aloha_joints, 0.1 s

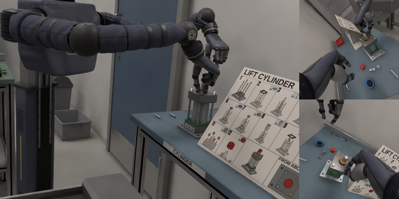R joints 89 8 -82 68 88 -59 10, 601 115 169, -11 9 -99, 61 79 0, 0, tips 18 38 124, 16 55 125, 6 44 64, -10 41 57, -22 41 52. L joints 71 68 -51 102 87 -75 1, 543 331 216, 0 0 -100, -87 50 0, 12, tips 15 -28 124, 15 -66 126, 7 -43 74, -10 -40 66, -22 -39 59. Torso joints 679. Base. Camera 1055 -956 427, -51 82 -26, 84 54 9
[1.236, 1.192, -0.894, 1.782, 1.513, -1.305, 0.016, 0.12, 0.015, -0.028, 0.124, 0.015, -0.066, 0.126, 0.007, -0.043, 0.074, -0.010, -0.040, 0.066, -0.022, -0.039, 0.059, 1.548, 0.137, -1.432, 1.187, 1.542, -1.030, 0.166, 0.00, 0.018, 0.038, 0.124, 0.016, 0.055, 0.125, 0.006, 0.044, 0.064, -0.010, 0.041, 0.057, -0.022, 0.041, 0.052, 0.679, 0.000, 0.000, 0.000]

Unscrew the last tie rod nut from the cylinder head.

[1.241, 1.187, -0.893, 1.776, 1.513, -1.311, 0.015, 0.12, 0.014, -0.028, 0.124, 0.015, -0.065, 0.125, 0.007, -0.043, 0.074, -0.010, -0.041, 0.066, -0.021, -0.039, 0.059, 1.537, 0.067, -1.380, 0.991, 1.750, -1.133, -0.350, 0.00, 0.017, 0.053, 0.118, 0.018, 0.042, 0.120, 0.006, 0.045, 0.063, -0.011, 0.042, 0.056, -0.021, 0.042, 0.051, 0.677, 0.000, 0.000, 0.000]
